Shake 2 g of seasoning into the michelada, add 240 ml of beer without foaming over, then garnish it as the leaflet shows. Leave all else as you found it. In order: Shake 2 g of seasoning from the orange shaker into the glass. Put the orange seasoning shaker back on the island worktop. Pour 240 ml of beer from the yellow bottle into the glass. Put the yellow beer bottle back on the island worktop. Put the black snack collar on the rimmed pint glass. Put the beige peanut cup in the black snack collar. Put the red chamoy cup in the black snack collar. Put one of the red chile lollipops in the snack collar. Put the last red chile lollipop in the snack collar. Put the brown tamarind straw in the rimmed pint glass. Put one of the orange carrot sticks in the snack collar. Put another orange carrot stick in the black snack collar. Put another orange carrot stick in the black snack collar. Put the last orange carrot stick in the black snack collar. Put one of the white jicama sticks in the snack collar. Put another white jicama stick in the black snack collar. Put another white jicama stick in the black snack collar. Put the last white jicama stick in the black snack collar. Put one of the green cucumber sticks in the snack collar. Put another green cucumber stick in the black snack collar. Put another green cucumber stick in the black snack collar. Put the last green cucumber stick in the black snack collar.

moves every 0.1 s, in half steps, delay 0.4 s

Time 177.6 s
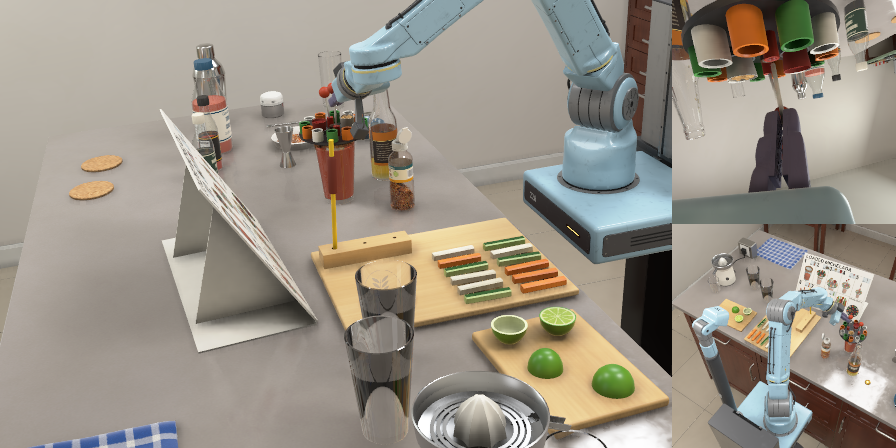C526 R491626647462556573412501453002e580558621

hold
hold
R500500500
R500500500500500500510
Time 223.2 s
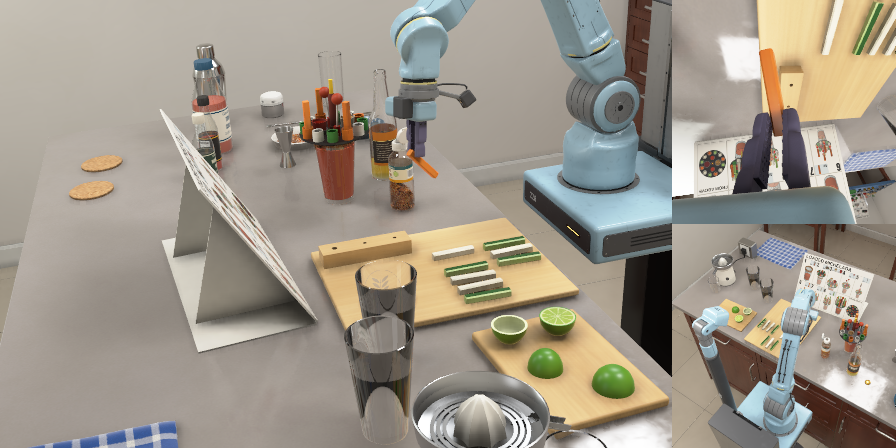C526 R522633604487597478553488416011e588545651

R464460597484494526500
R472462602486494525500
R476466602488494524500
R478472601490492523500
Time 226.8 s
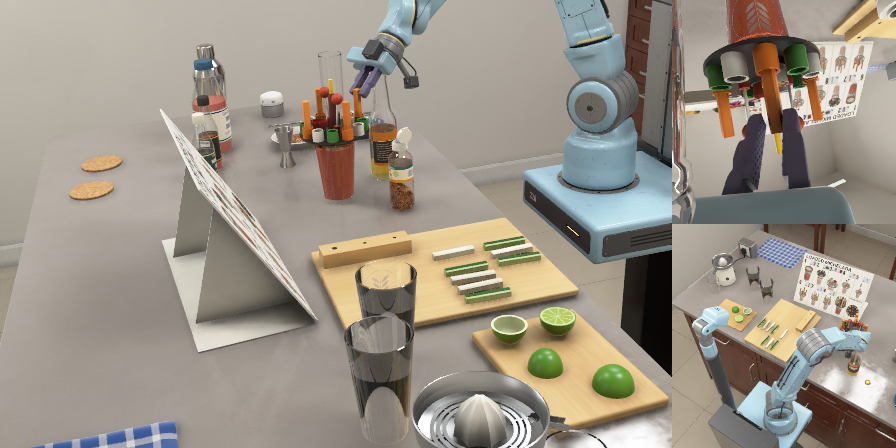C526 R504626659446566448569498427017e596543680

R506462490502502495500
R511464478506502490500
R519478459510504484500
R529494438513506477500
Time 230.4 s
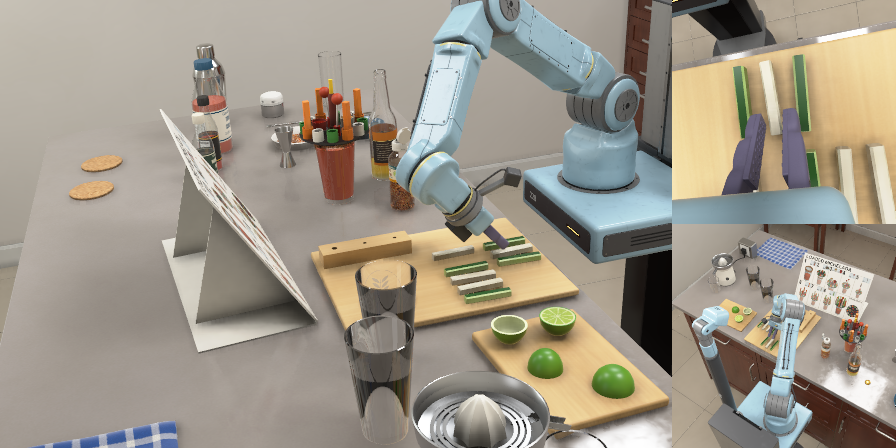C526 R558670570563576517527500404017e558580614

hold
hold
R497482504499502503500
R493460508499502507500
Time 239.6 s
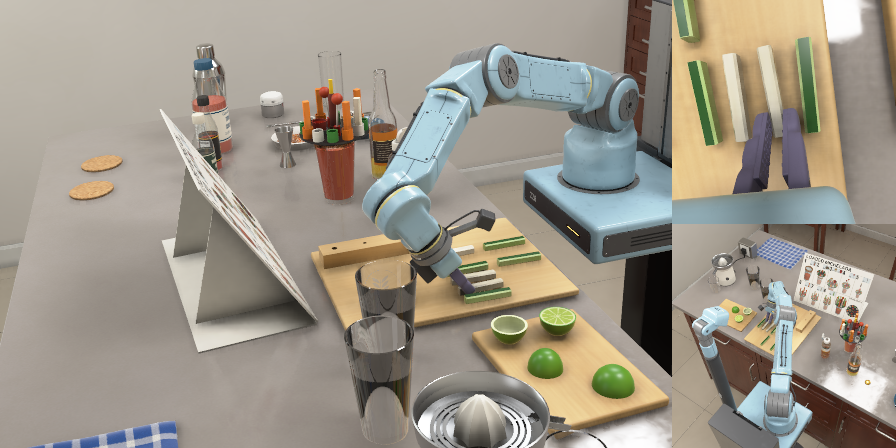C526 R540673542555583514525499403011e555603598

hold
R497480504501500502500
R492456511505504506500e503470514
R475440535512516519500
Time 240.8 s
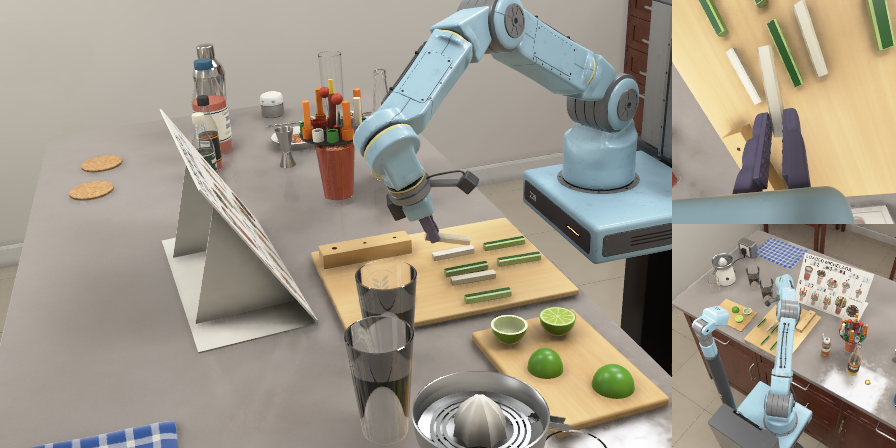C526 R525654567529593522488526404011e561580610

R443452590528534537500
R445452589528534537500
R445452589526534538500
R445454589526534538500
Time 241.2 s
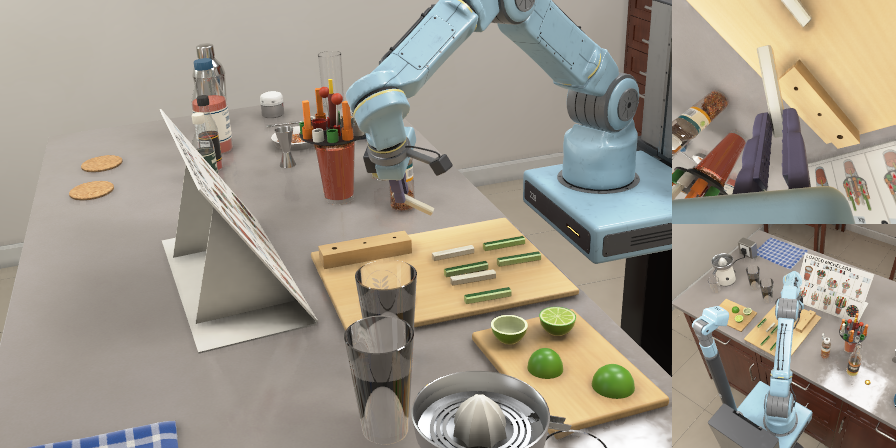C526 R513643586510593535456536417011e567570615

R445454589526534538500
R445454589526534538500
R445452589526532538500e489506505
R444450587525532536500
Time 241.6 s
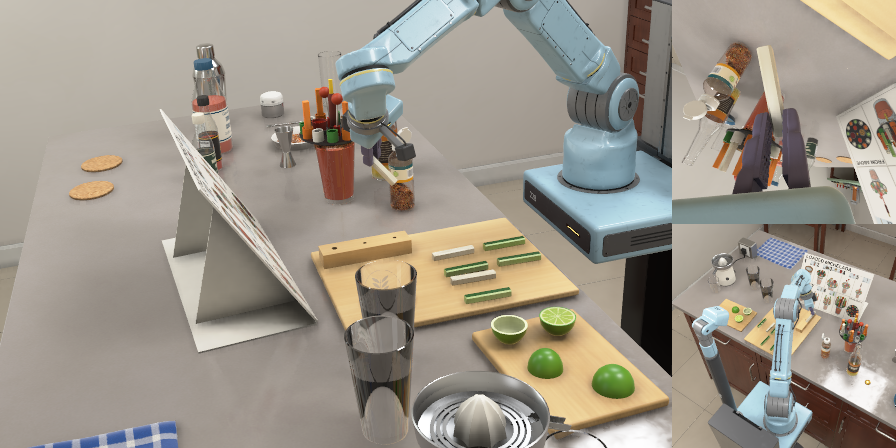C526 R502635603498587550431535437011e570567617

R444450587525532536500
R446454588525532536500
R454464585525530535500
R468486564518524527500
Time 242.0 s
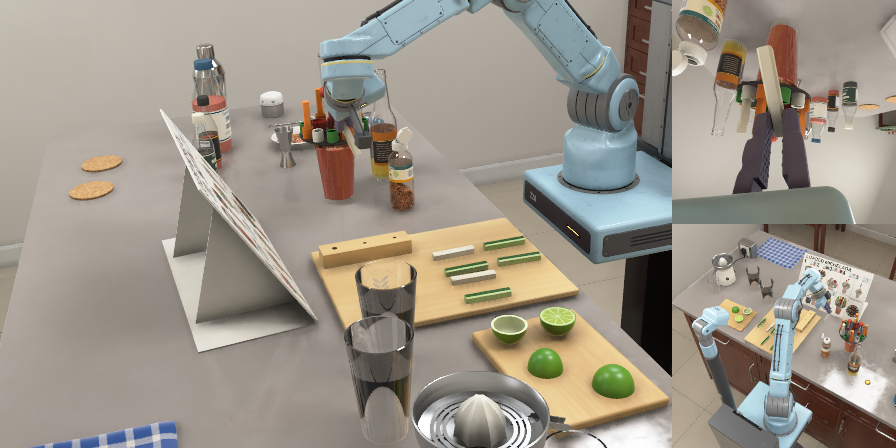C526 R491624623491574567410523463011e568567618

R482508539514516518500
R492512515507508510500
hold
hold
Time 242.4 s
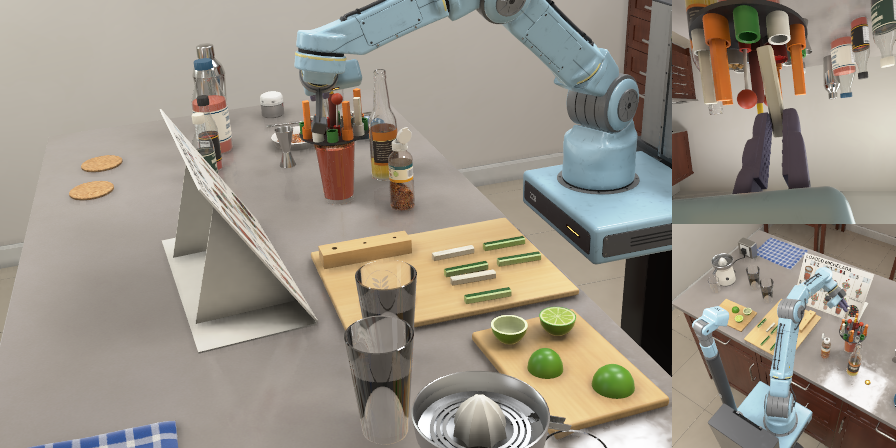C526 R481617640491559580401504486011e563572618

hold
hold
hold
R499508498499500498500
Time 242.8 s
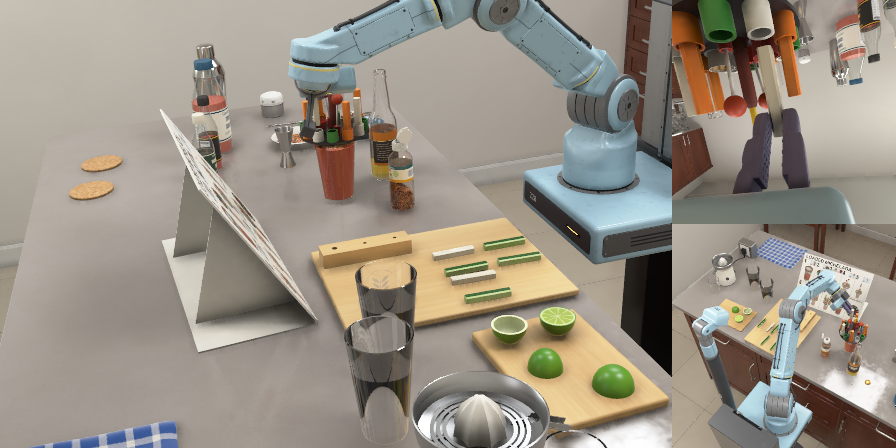C526 R480619642492556583401500490011e562573618

R501516497496500497500
R499522498
R500522500
R500524500
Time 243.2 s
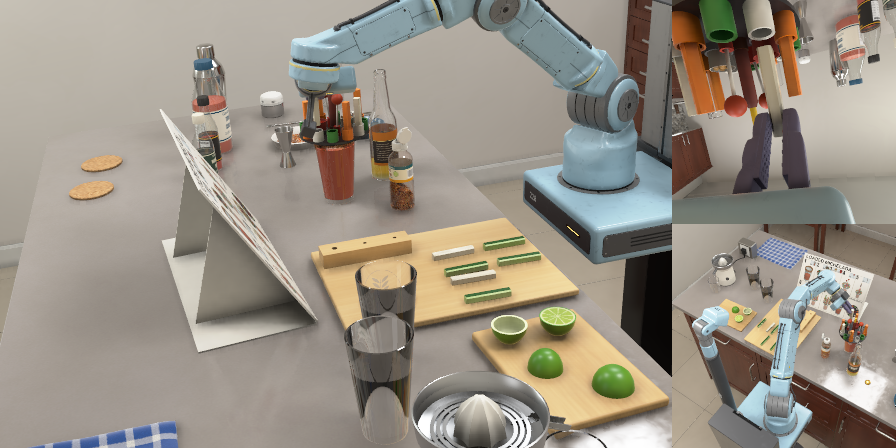C526 R480619642492556582401501490011e562574618

R502522499
R502514499
hold
hold
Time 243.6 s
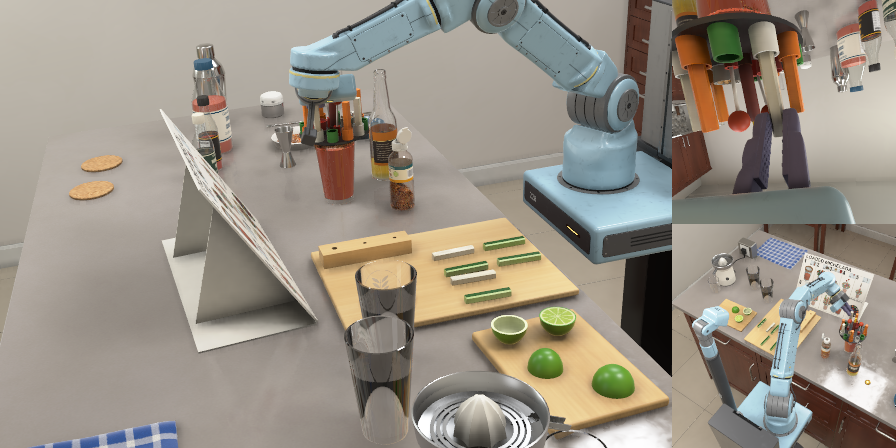C526 R480625642492557582401501490011e561575617

hold
R500500500500500500510
R498500501500500500506
hold
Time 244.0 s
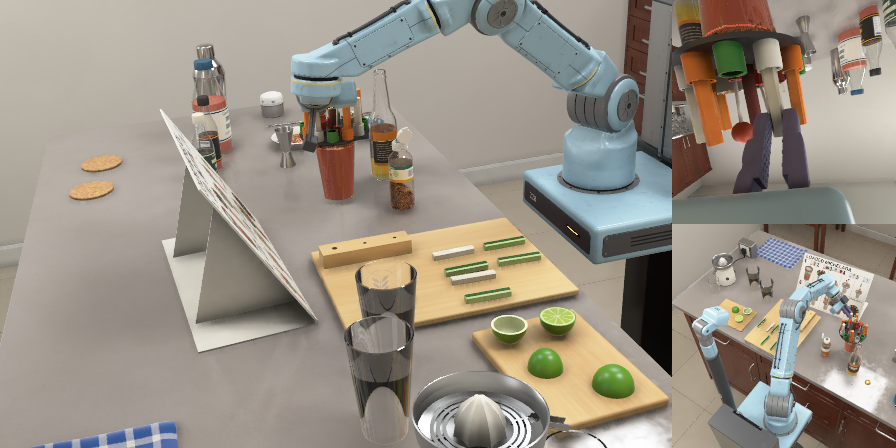C526 R480626642492557582401501490011e561575617

hold
hold
R499500498
R497500499
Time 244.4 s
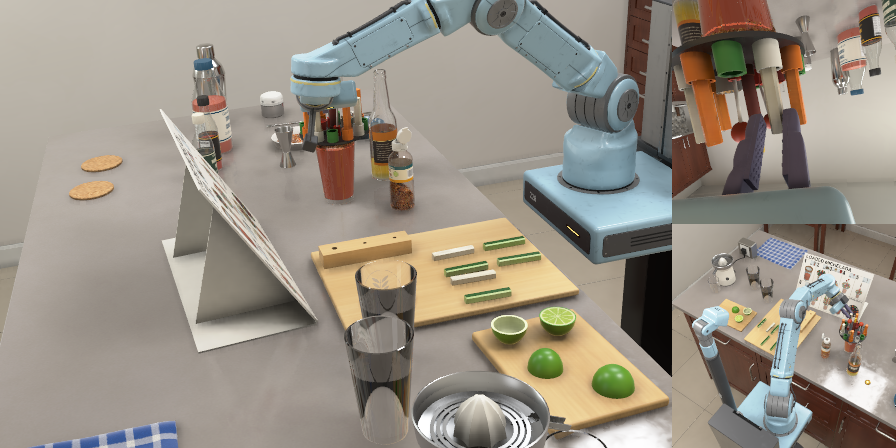C526 R480626642492557582401501490017e560575617

R497500499
hold
hold
R500476500
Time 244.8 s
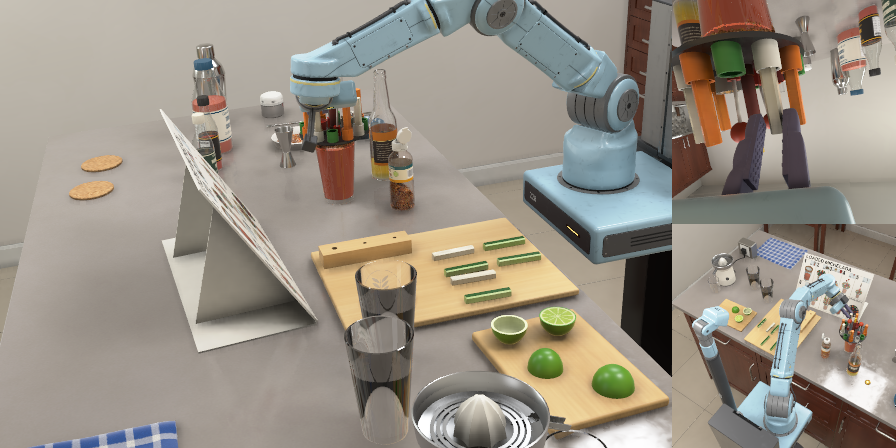C526 R480626642492557582401501490017e560575617

R504456494497496495500
R518466473486486482500
R530492449477478469500
R542514429474474462500
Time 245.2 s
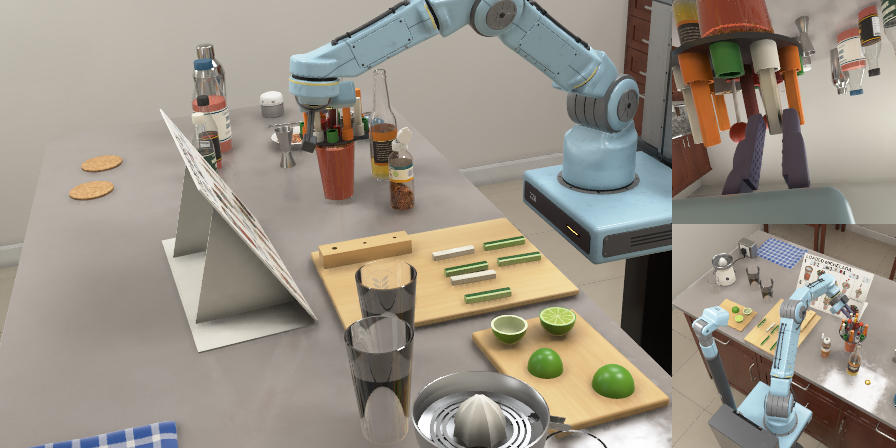C526 R480623642492557582401502489017e560575617

R549532416470472459500
R554542409470470459500
R556546408470470459500
R558546407470472459500
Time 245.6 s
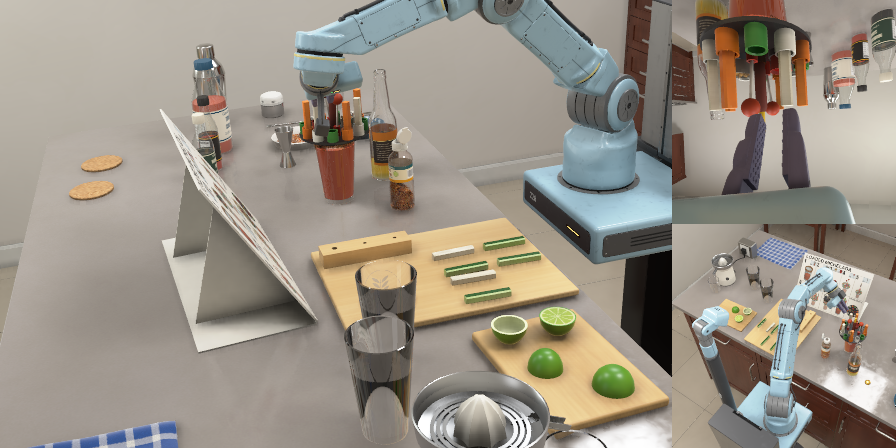C526 R487622629494572569407521471017e565570619

R558546407470472459500
R558546407470472459500
R560546406469470457500e483516498
R559544409470470459500
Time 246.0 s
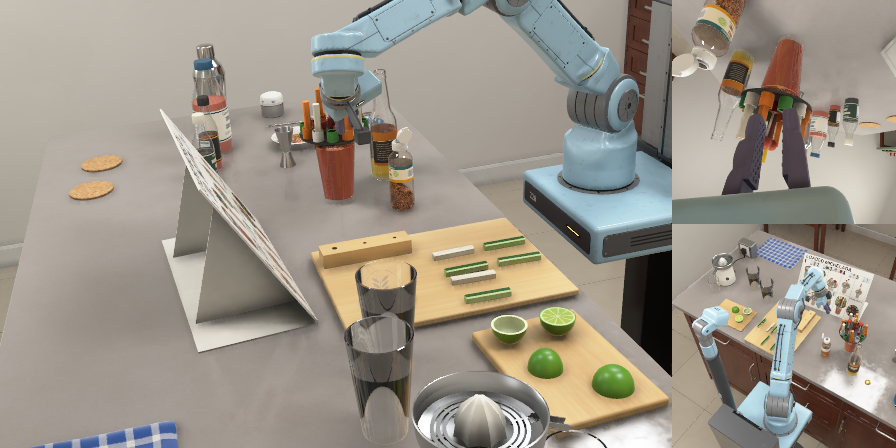C526 R499631609505586551425537445017e567568619

R559544409470472459500
R560542406470472459500
R559542409470472459500
R560542411470472459500
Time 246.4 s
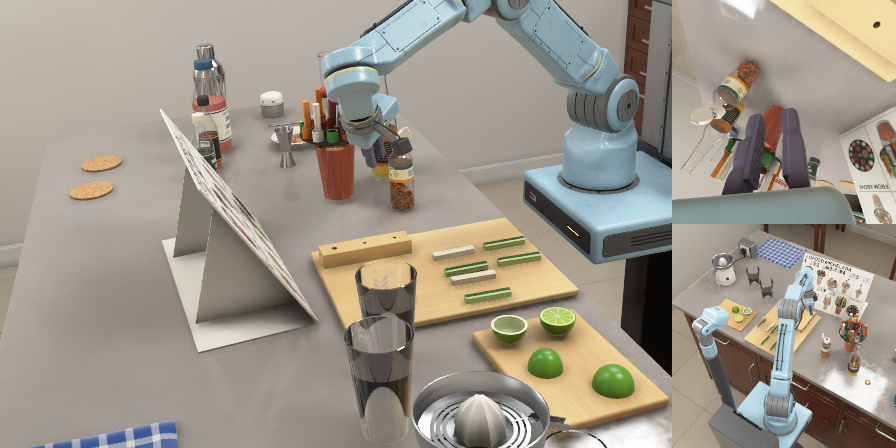C526 R512641589523591534452541422017e564572617

R561542408470470459500
R559542409470470459500
R558542412469472457500
R554546421470472459500
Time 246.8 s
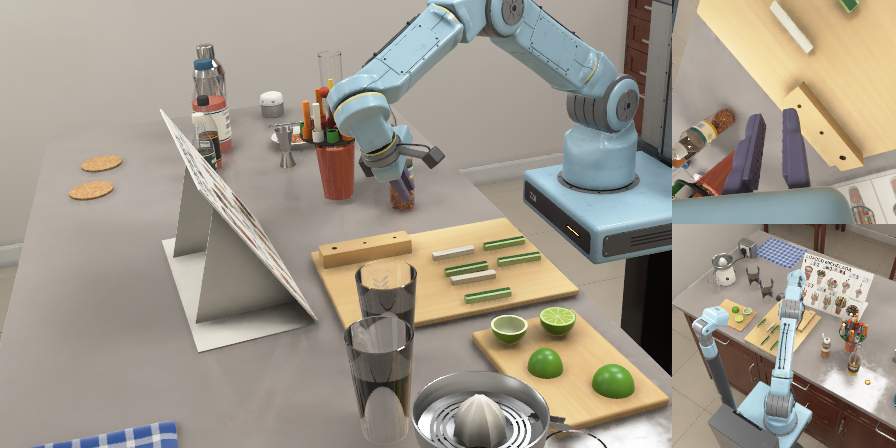C526 R524649569544587521482532407017e559580612

R547548433472474463500
R531546459478480471500
R512538485485486480500
R504522498493494490503
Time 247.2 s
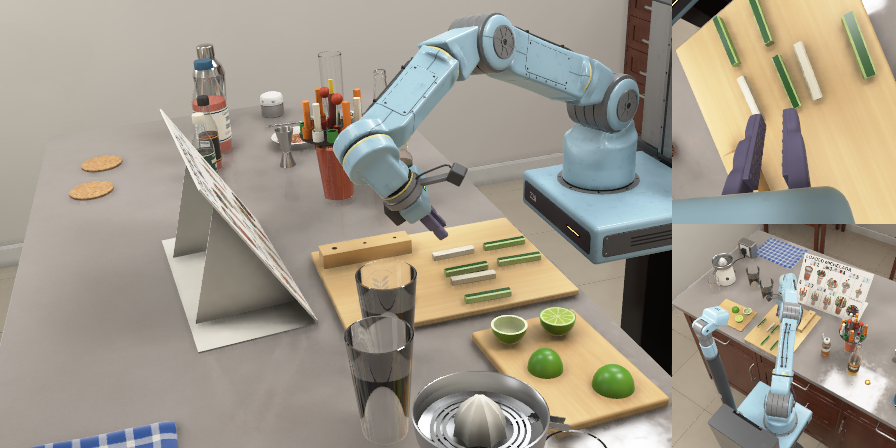C526 R536658551565575515510511401017e554596604

hold
hold
R500500500500500500500
hold
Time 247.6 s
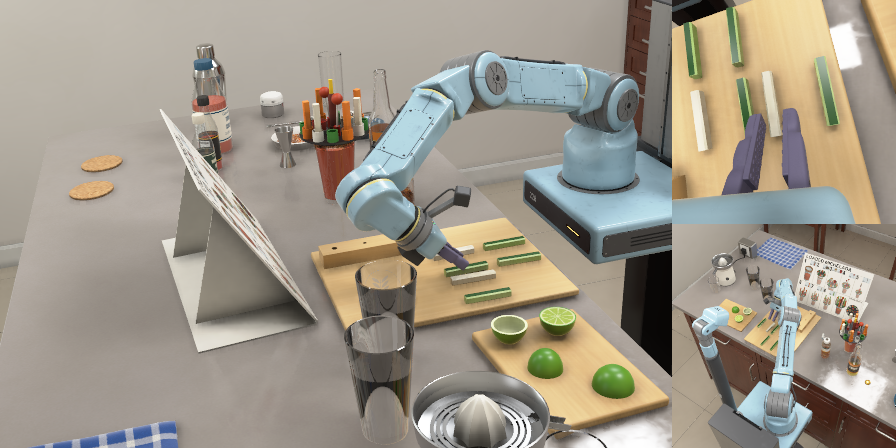C526 R539665547572567514519500402017e551608601

R500500500
hold
hold
R497514508
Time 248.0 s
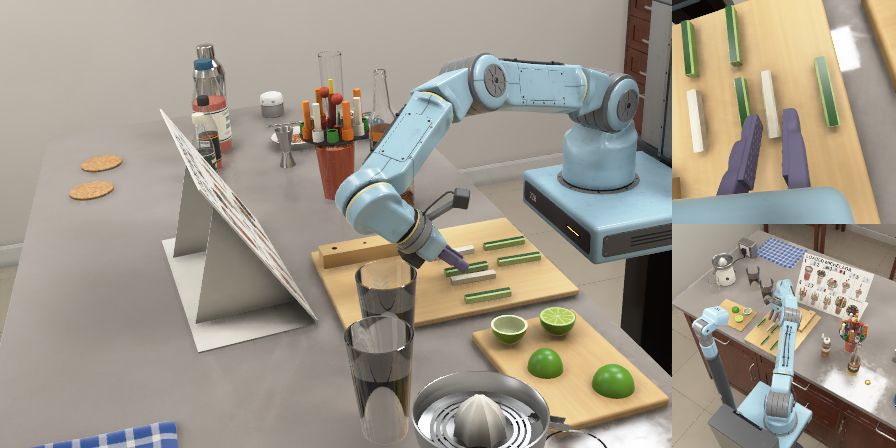C526 R539665547573567514519500402020e551608601

R494528514
R493536513
R496534505500498500489
R497522504
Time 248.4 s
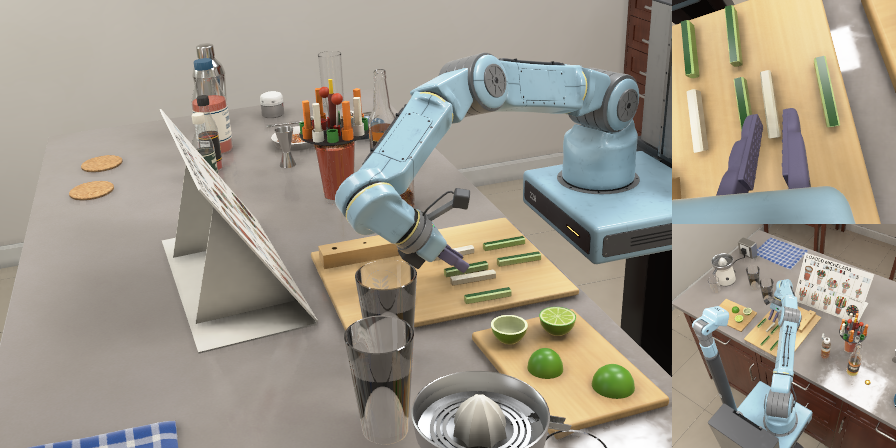C526 R539667548573567514519500402020e550608601

hold
R498500505501500502495
hold
R500500500
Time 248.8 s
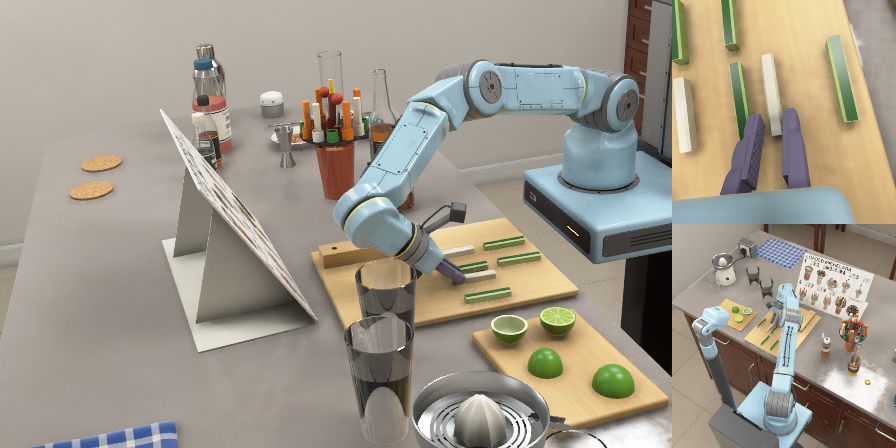C526 R538672550573567514520500402012e549611601

R500500500500500500504
hold
hold
hold
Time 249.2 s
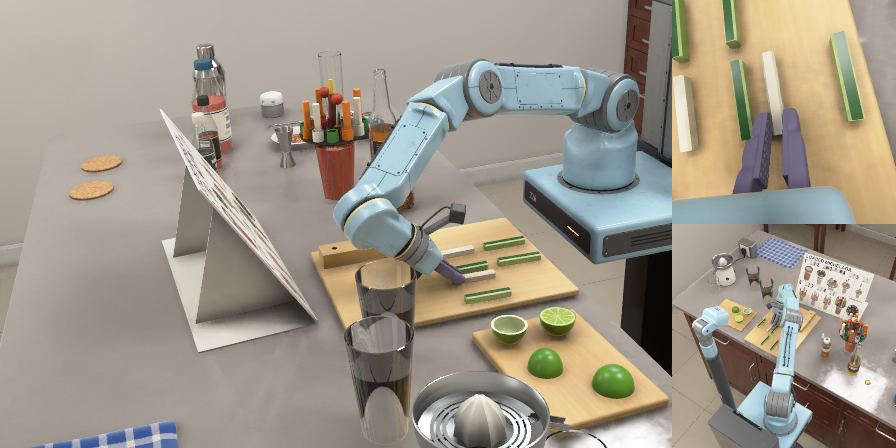C526 R538672550572568515520500402011e549610602

hold
R498478501501502502500
R496454505504504503500
R484432522512514510500
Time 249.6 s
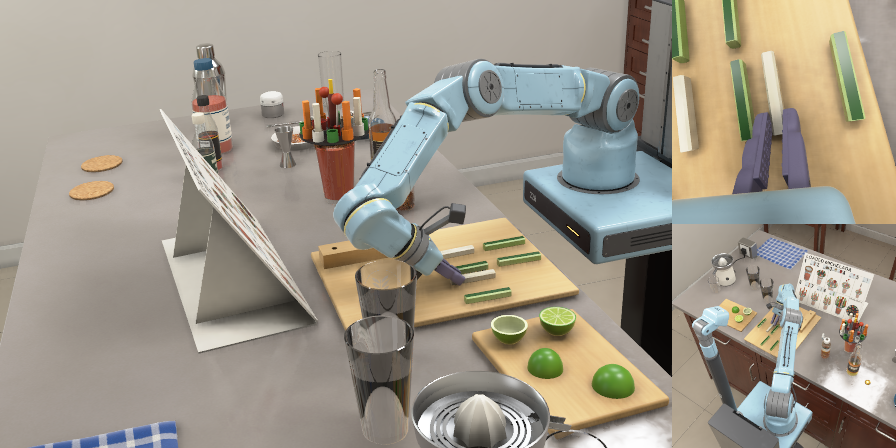C526 R538672550572567515520500402011e549610602

R469424541522522516500
R459420555525526518500
R457428560525528518500
R454432564525528518500
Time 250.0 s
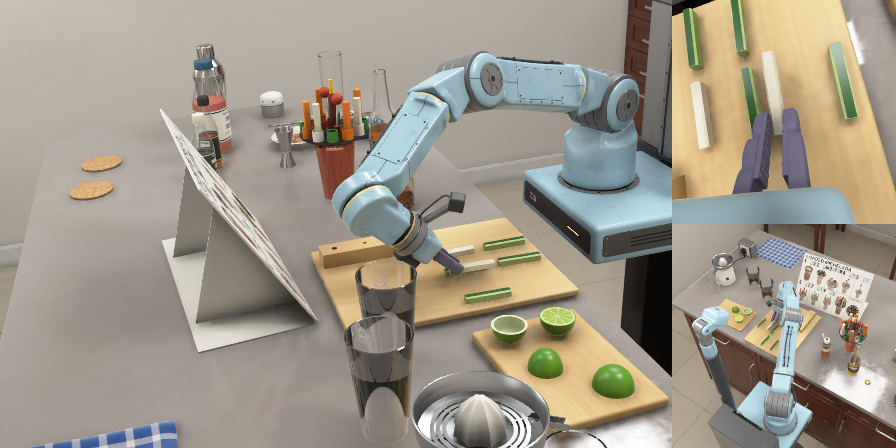C526 R535661553570570514512507401011e550604604

R452432568525526518500
R451436570526526520500
R452438572527528522500
R452438572527528522500
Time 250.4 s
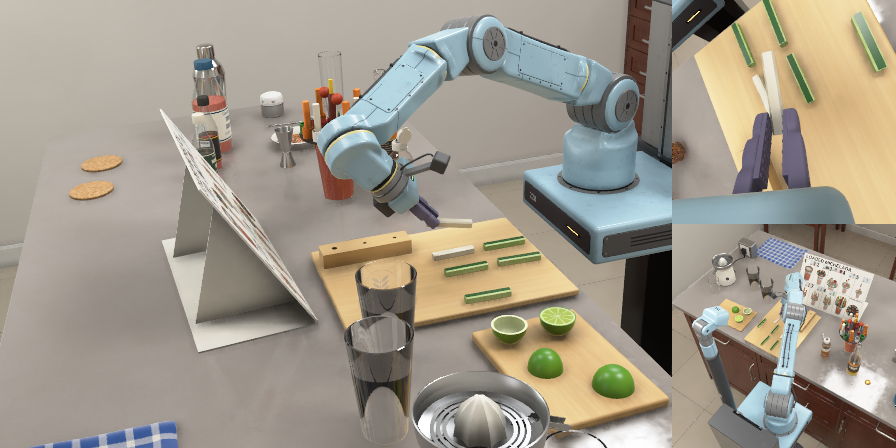C526 R527647565563576514492524403011e553590611

R451440575527530522500
R453446578528530524500
R454448580527530527500
R453450583528532528500
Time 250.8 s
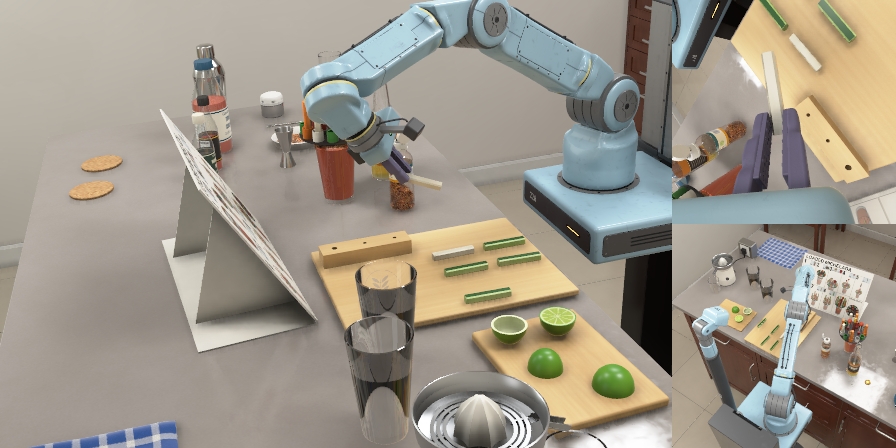C526 R517634581554583517467539414011e555581618

R452452586528532528500e502478530
R451454588528534528500
R452456586526534529500
R450458586527534531500
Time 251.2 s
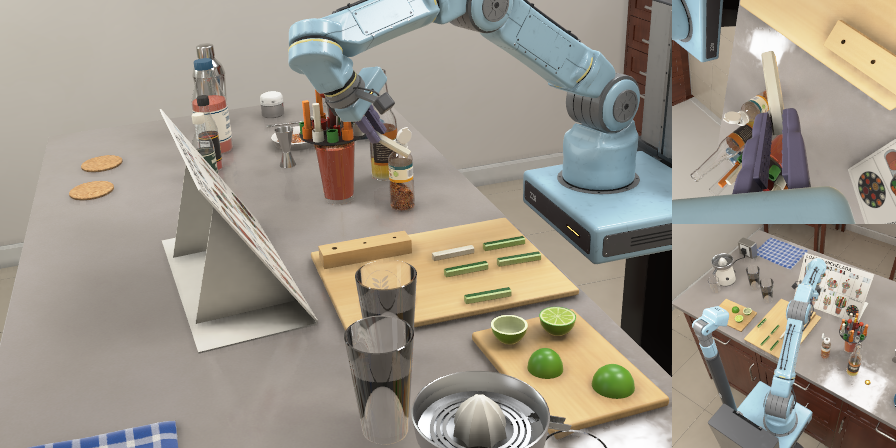C526 R506622598542587524441546434011e557575623

R451460588527532531500
R449464589527532531500
R448464592525534532500
R450468591525536530500
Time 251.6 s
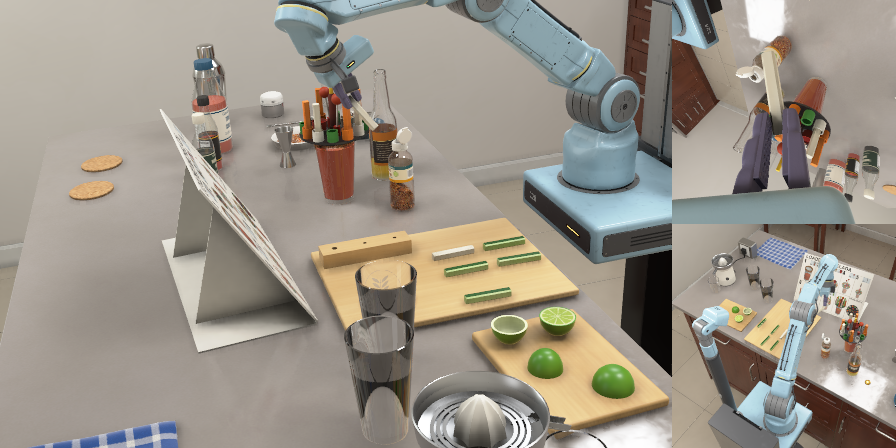C526 R495611620529590534415540466011e556572629

R453474592526536529500
R458494594528538524500
R465516594529540521500
R471546583529540517500
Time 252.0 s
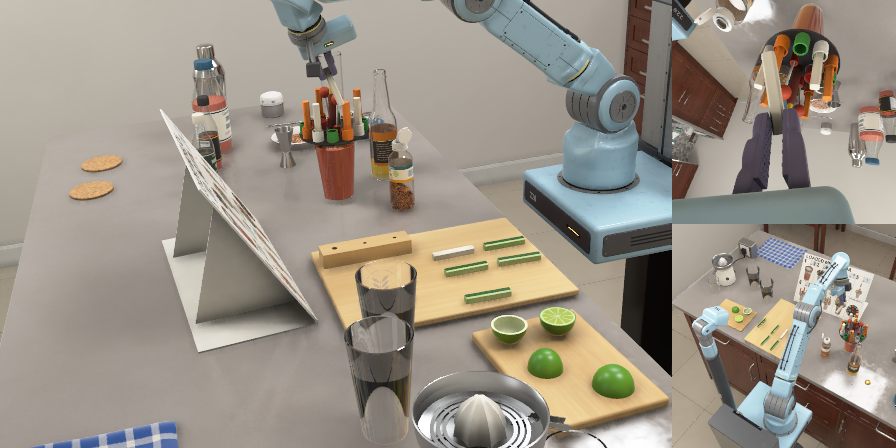C526 R484604639519587545403523496011e553574633

R478564563528540510500
R483562538522530507500
R489548519513518504500
R500524509
